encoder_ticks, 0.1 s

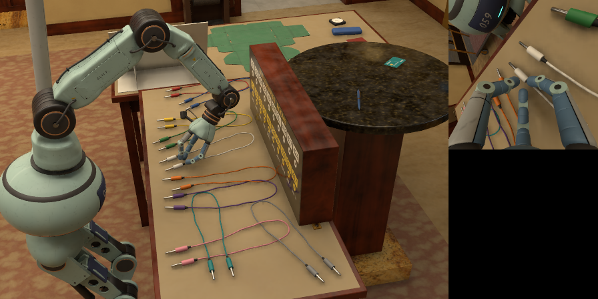R joints -10 44 95 -8 75 -4, 348 34 32, -62 -22 -75, 71 25 -66, 16, tips 0 -16 146, 14 8 147, -14 8 147. Torso joints 278. Base. Camera 280 -1403 1085, 11 80 -58, 98 -17 -4
1939,2544,3134,1958,2896,1999,16,0,-16,146,14,8,147,-14,8,147,278,0,0,2048

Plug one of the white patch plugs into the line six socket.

1938,2558,3145,1960,2870,2003,16,0,-16,147,14,8,147,-14,8,147,278,0,0,2048
